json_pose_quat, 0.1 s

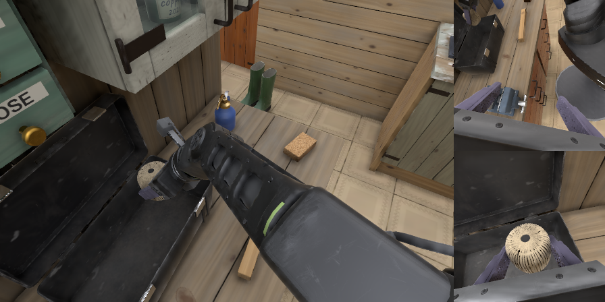R 421 -629 203, 47 -44 -76, -68 -74 0, 71. L 396 9 300, -13 -61 -78, -63 66 -41, 110. Camera 348 -251 707, -16 -64 -76, -97 25 -1
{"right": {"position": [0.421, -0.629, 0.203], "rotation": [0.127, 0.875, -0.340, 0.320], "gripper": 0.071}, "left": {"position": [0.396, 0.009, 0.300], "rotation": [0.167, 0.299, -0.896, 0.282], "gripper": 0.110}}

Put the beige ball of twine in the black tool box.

{"right": {"position": [0.466, -0.611, 0.191], "rotation": [0.125, 0.876, -0.338, 0.321], "gripper": 0.061}, "left": {"position": [0.396, 0.009, 0.299], "rotation": [0.167, 0.299, -0.896, 0.283]}}
